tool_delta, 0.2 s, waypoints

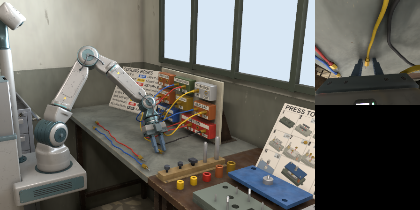R 15 595 1458, 28 85 -44, 84 0 54, 29. Base. Camera 611, 0 25 97, 100 0 0

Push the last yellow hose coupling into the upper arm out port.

R501500501500500500500 B500500500
